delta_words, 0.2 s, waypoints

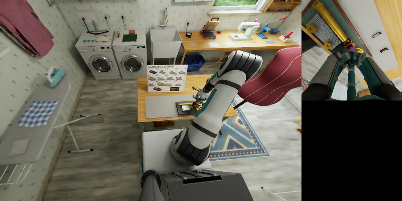R 469 814 524, 0 100 0, 100 0 7, 4, tips 0 -12 147, 9 -4 147, 5 6 148, -6 7 148, -11 -4 148. Base. Camera 941, 1 84 54, 100 -1 0

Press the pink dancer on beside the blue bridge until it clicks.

R down 4 tipaway 0 close 4t499510494i487505491m488491491r511488490l520505487 B500500500
